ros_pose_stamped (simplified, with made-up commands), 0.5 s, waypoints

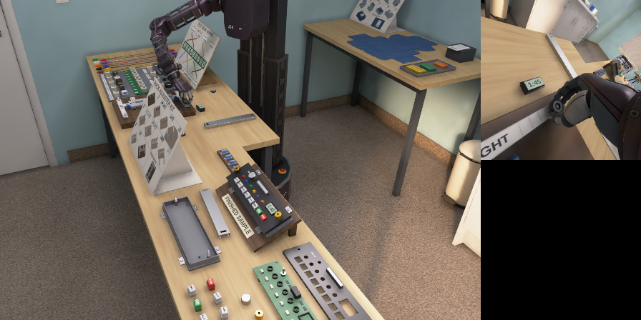R 415 -77 823, -2 0 -100, 1 100 0, 24, tips 12 20 104, 20 56 106, 4 56 105, -8 33 49, -17 32 45. Base. Camera 1732 1240 1707, -66 -50 -55, -60 80 0
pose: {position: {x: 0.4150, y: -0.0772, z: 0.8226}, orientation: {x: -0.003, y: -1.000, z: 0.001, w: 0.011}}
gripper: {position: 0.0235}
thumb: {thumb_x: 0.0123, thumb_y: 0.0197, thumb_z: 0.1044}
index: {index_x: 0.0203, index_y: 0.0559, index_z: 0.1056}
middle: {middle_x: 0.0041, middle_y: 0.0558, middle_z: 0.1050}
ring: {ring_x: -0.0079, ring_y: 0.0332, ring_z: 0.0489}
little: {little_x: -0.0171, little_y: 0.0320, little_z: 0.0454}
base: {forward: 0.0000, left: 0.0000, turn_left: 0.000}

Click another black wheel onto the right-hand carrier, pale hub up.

pose: {position: {x: 0.4148, y: -0.0774, z: 0.8222}, orientation: {x: -0.003, y: -1.000, z: 0.001, w: 0.011}}
gripper: {position: 0.0347}
thumb: {thumb_x: 0.0122, thumb_y: 0.0159, thumb_z: 0.1044}
index: {index_x: 0.0192, index_y: 0.0632, index_z: 0.1057}
middle: {middle_x: 0.0046, middle_y: 0.0620, middle_z: 0.1050}
ring: {ring_x: -0.0079, ring_y: 0.0332, ring_z: 0.0519}
little: {little_x: -0.0171, little_y: 0.0329, little_z: 0.0483}
base: {forward: -0.0002, left: 0.0001, turn_left: 0.000}
